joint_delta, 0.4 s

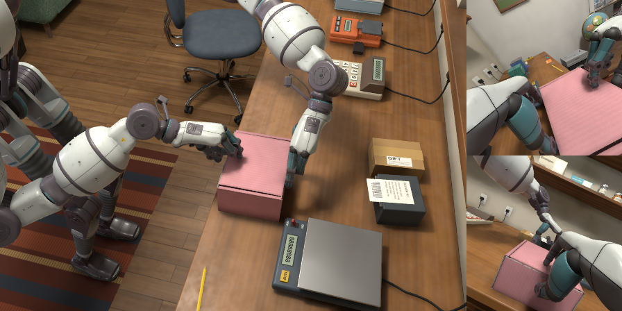R joints 24 22 -33 130 -13 -61 42, 594 -23 861, 44 19 -88, 89 5 45, 28, tips 22 24 153, 22 90 154, 9 54 89. L joints 95 28 -88 71 118 -56 -57, 772 -5 853, -13 -11 -98, -6 99 -11, 65, tips 22 1 153, 21 -116 155, 9 -54 93. Torso joints 478. Base. Camera 835 -764 1743, -19 63 -75, 96 29 0

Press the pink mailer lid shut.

R498499500494498506501499t500500500i500500501m500500500 L500500500499500500500501t500500500i500500500m500500500 B500500500
